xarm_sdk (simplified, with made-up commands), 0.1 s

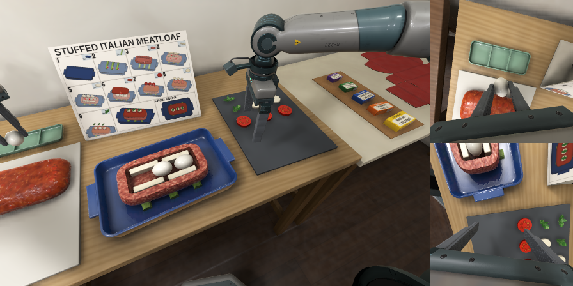R 575 -197 98, 0 0 -100, 100 -7 0, 128. L 623 518 96, 1 1 -100, 59 -81 -1, 40. Base. Head -9 49. Camera 132 -10 544, 64 -10 -76, -15 -99 0
right.set_servo_cartesian([575.0, -196.9, 98.3, 179.9, 0.1, 86.2])
right.set_gripper_position(850)
left.set_servo_cartesian([622.8, 518.4, 96.3, -179.5, -0.8, 35.9])
left.set_gripper_position(268)
base.move(0.0, 0.0, 0.0)
head.move(-8.6, 49.5)

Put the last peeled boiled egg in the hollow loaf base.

right.set_servo_cartesian([574.7, -196.8, 98.7, 179.9, 0.1, 86.2])
left.set_servo_cartesian([590.8, 448.1, 101.9, -179.8, -0.3, 49.4])
left.set_gripper_position(255)
